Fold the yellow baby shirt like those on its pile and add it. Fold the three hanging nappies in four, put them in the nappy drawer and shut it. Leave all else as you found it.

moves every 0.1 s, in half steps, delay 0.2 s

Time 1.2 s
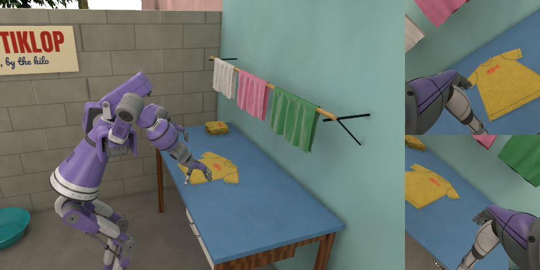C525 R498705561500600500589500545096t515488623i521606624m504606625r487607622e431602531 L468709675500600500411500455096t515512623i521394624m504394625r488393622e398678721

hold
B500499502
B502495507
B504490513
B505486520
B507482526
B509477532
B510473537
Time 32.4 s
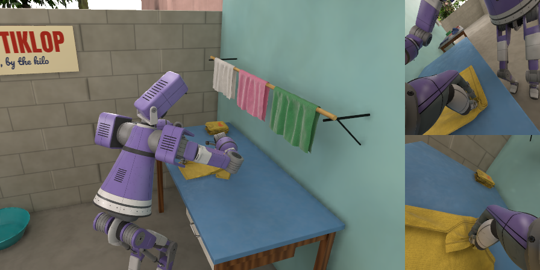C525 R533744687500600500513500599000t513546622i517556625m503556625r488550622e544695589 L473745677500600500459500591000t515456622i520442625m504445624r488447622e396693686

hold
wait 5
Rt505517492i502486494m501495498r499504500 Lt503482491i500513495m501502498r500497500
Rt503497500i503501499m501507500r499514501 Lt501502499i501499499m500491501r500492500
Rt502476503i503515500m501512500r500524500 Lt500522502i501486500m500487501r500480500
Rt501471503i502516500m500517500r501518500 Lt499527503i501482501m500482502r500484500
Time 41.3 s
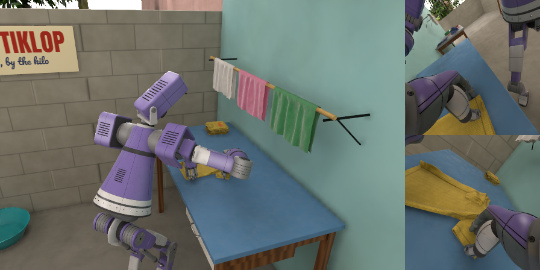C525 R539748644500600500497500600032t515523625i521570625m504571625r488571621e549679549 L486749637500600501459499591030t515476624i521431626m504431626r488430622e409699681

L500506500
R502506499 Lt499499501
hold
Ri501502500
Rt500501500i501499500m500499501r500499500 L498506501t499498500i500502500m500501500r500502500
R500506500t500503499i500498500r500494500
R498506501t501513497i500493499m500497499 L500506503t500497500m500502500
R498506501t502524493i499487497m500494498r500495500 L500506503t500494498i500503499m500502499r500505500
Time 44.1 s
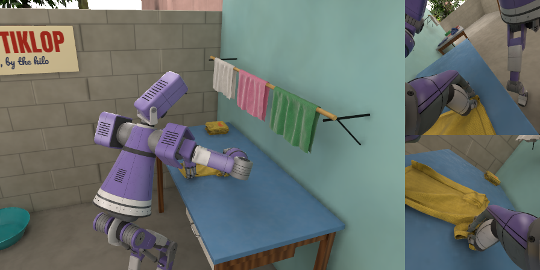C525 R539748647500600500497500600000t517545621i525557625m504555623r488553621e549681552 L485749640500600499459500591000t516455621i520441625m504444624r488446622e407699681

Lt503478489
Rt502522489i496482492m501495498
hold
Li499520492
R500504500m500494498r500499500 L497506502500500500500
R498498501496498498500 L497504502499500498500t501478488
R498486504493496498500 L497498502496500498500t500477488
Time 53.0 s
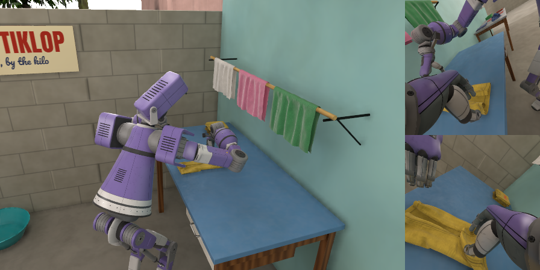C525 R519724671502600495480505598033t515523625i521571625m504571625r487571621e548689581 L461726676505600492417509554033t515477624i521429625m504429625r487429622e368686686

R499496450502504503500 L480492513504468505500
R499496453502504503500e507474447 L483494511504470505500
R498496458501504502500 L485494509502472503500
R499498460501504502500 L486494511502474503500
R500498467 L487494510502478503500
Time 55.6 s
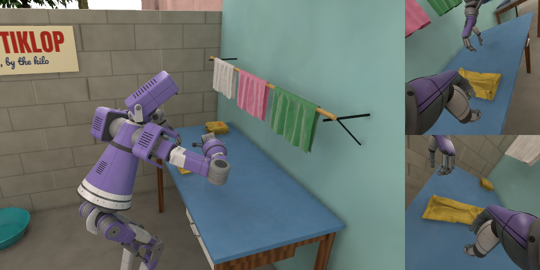C525 R512722634500600500516500599033t515523625i521571625m504571625r487571621e514679535 L459722685500600500406500534033t515477624i521429625m504429625r487429622e366680714

B500538444
B500536446
B501535447
B501533451
B500531454
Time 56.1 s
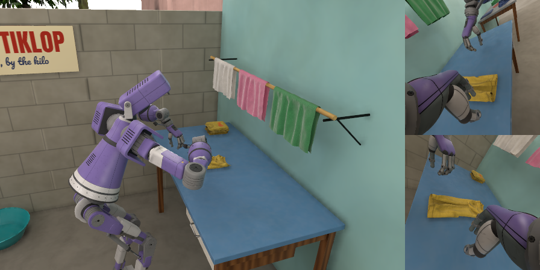C525 R505722626500600500534500594033t515523625i521571625m504571625r487571621e492679528 L463722686500600500414500551033t515477624i521429625m504429625r487429622e376680730

B500527460
B500524464
B500520470
B499517476
R502500499 B499513481
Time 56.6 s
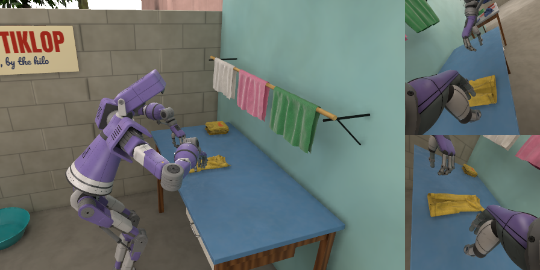C525 R498722620500600500550500587033t515523625i521571625m504571625r487571621e467679526 L467722686500600499424500565033t515477624i521429625m504429625r487429622e390680746

B500508489
B500503495
hold
hold
hold
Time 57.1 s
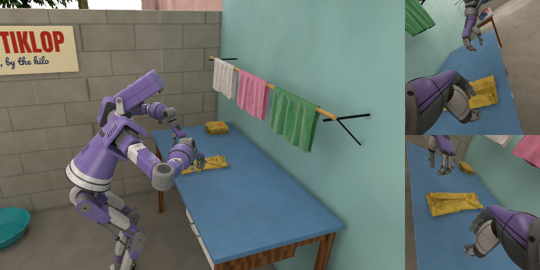C525 R496722618500600499554500584033t515523625i521571625m504571625r487571621e462679526 L468722686500600499427501569033t515477624i521429625m504429625r487429622e393680749

hold
hold
hold
R498500504i500499500m500499500 L499500498500498500500m500501500
R495502509503502500500 L500502497497494500500t500496500i500501500
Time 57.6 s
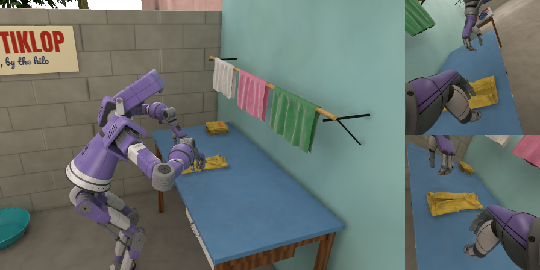C525 R496722618500600500554500584033t515523625i521571625m504571625r487571621e462679526 L468722686500600499427500569033t515477624i521429625m504429625r487429622e393680748

R488504517504504502500 L499504496496488498500t500499500
R484506525504506502500 L498506494496484498500
R480508530506506501500 L498508491494480499500t500502500
R477510536508506501500 L497510490492476499500
R473512541508508501500 L497510487492472496500
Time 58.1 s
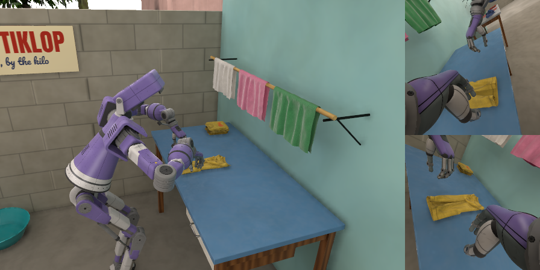C525 R493723623499600503557498582032t515523625i521570625m504570625r487571621e464682528 L468723684501600496420503559031t515476624i521430625m504430625r487429622e391681748

R473512544508510501500 L497512487492470496500
R471514548510510503500 L497514487490468497500
R471514548510510503500 L497516487490468497500
R471516548511510501500 L496516485490468497500
R469516549511510501500 L496516485490470497500
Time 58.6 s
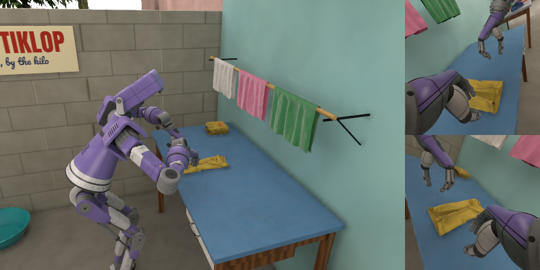C525 R486726636498599512564492576032t515523625i521570625m504570625r487571621e467691536 L468726681506599489406510534032t515477624i521430625m504430625r487429622e389686748

R473516544508508501500 L499516486493472498500
R473518541508508501500 L499518486493474498500
R477518536507506502500e503532533 L499518486493476498500
R480518530506506501500e502526529 L499518488494482499500
R486518524 L500518490497488500500
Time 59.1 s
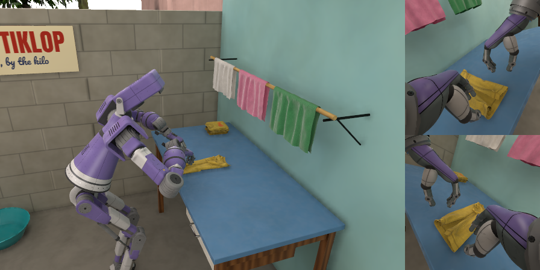C525 R478731647498598520570487570032t515523625i521570625m504570625r487571621e469703546 L467731677512598483401513508032t515477624i521430625m504430625r487429622e389694745

R491518517503502500500 L499520493499492498500e502512493
R493522510 L502522493
R495524506 L504524495
R498526504 L502528496
R498528504 L500528497
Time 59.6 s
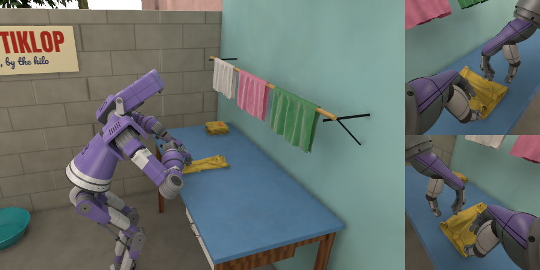C525 R476736652498598522572486568032t515523625i521570625m504570625r487571621e468707550 L468736674514598483401514501032t515477624i521430625m504430625r487429622e390697743

R500524503 L500524497
R498516501 L500516497
R500508500 L502508499
R500502500
L500500500
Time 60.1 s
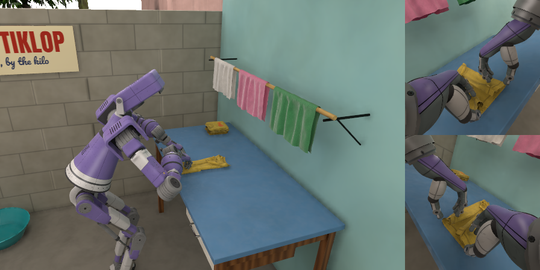C525 R476742653498598522572486568032t515523625i521570625m504570625r487571621e465710550 L468742674514598483401514501032t515477624i521430625m504430625r487429622e389701742

R500500500
R500502500 L500502500
R500514500 L500512500
R500524500 L500524500
R500530500 L500530500
R500530500 L500530500
R500522500 L500520500
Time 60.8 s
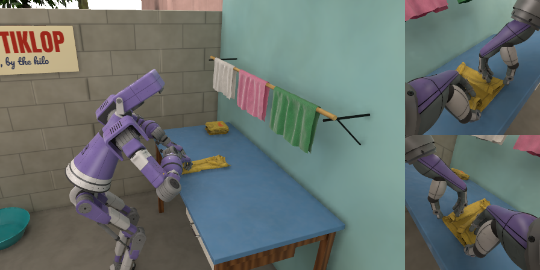C525 R476744653498598522572486568032t515523625i521570625m504570625r487571621e464711550 L468744674513598483401514501032t515477624i521430625m504430625r487429622e389702741

R499512498 L500512500
R500510500
hold
R501506502t501498500 L501508502
L501506502t500501501
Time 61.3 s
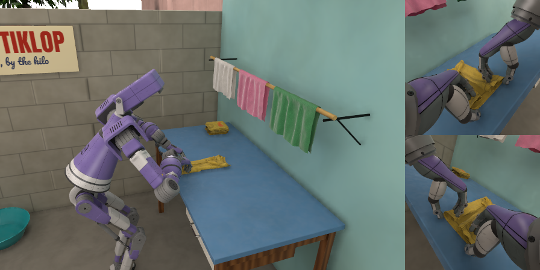C525 R476748653498598522572486568031t514524624i521570625m504570625r487571621e463712549 L468748674514598483401514501031t515476624i521430625m504430625r487429622e388704740

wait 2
L500506500m500499500
Rt501501500i500498500m500498500r500498500 Lt500499500i500502500m500502500r500502500
Rt501503500m500499500r500495500 L501506502t501495499m500501500r500506500
R501506502t501511498i500494499m500497499r500495500 Lt501488497i500505499m500504499
Rt502521494i500489497m500495498r500496500 L504504502t502478494i500510497m500506498r500504500
R504504502t502522494i499488497m500494499r500497500 Lt502480494i499511497m500507498r500503500
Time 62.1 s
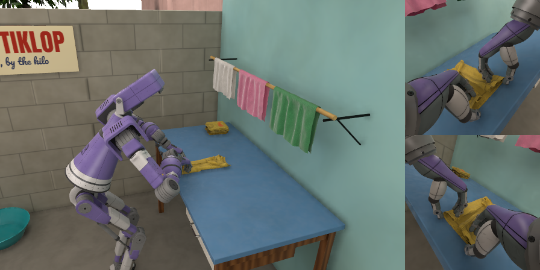C525 R476748653498598522572486568029t515525624i521568625m504569625r487568621e463712550 L468748674513598483401514501027t515474624i521432625m504431625r487433622e388704740

R504502502t502518494i499490497m500493499r500497500 L503502500t502479491i499513496m500508498
Rt501513495i500491497m500492499r500496500 L503504500t501486494i500510497m500507498r500503500
R501504502t502514494i500488496m500492498r500496500 L503504500t501487494i500510497m500506499r500504500
R501506502r500497500 L503504500t501487494i500512496
R501506502t501515493i499487496m500493498r500497500 L503506500t501486494i499513496m500504500r500504500
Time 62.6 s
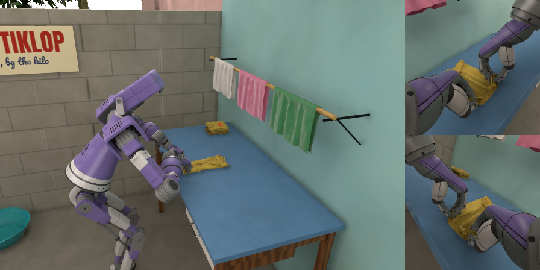C525 R476748653498597522572486568000t517545619i521559623m504561623r487562621e463713550 L469749674514598483401514501000t517454619i521441623m504441622r488438622e388704740

R501506502i499486495r500497500 L503506500t502485493i499514495m500504499r500504500
R503506500t502516493i499485495m500493499 Li499514495m500504499
R503506500t502517492m500493498r500498500 L503506500t502485493i499515495m501504499r500503500
R503508500i500484494r500498500
R503508500t502519491i500483494m500493498r500497501 L503506500t502484492i499516494m500505499r500503500
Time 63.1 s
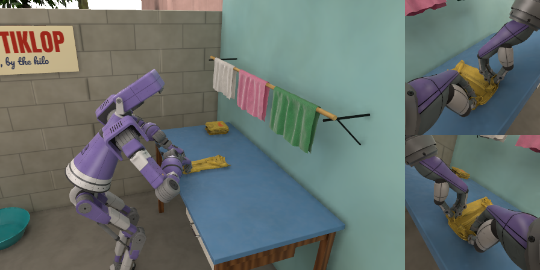C525 R477748654499597522571485568000t517545620i520559624m504558623r487558621e463713550 L470749674514597483401515501000t516452619i521441624m504444622r488442622e389704740

R503506500
R503506500m501493498r500498500 L503508500t502483492
R501508502t502520490i498483493m501492497r500498500 Li500517493m501505498
L501506502r500501500
R500506500 Lt502482491i499518493r500502500
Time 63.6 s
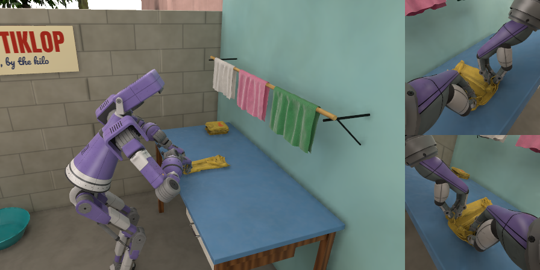C525 R477748654499597522571485568000t517545621i522557625m504557624r488554622e464713551 L470749674514597483401515501000t516452619i520442625m504446623r488445622e389704740

Rt502521490
Rr500499500 Lm500505499
hold
Ri497482492m500492497 Lm500505498
Rt502521489 Lt502481490i497518493m500505498r500501500
Rr500499500
Lt502481490i498518492
